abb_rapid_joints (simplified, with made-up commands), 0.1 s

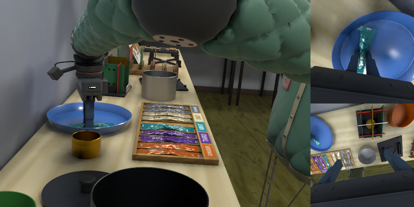R joints 138 57 -111 115 121 -98 55, 614 -293 309, 0 0 -100, 0 -100 0, 110. L joints 109 33 -109 112 -78 76 -89, 693 46 17, 0 0 -100, 27 -96 0, 19. Torso joints 449. Camera 579 915 328, -6 -96 -28, -100 4 6
T_ROB_R: MoveAbsJ [138.4,56.8,-111.1,114.5,121.1,-98.1,55.1], v10, fine, tool0;
T_ROB_R: g_MoveTo 110.0;
T_ROB_L: MoveAbsJ [109.0,33.0,-109.2,111.8,-78.4,76.4,-89.3], v10, fine, tool0;
T_ROB_L: g_MoveTo 18.9;
Set_torso [449.1];

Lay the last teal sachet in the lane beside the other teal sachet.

T_ROB_L: MoveAbsJ [109.4,33.1,-108.8,111.8,-78.0,76.9,-89.5], v30, fine, tool0;
T_ROB_L: g_MoveTo 18.4;
